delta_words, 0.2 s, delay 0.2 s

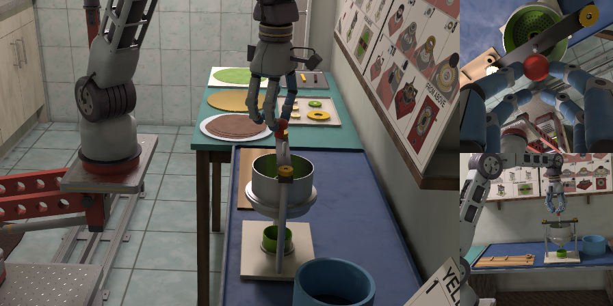R 84 378 971, 0 100 0, -53 0 -85, 25, tips 19 -20 147, 18 21 147, -18 12 144, -18 -13 144. Camera 675, 1 42 91, 100 -2 0

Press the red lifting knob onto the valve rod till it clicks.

R right 11 down 10 near 4 close 14t500504499i502493498m500503501r500497500
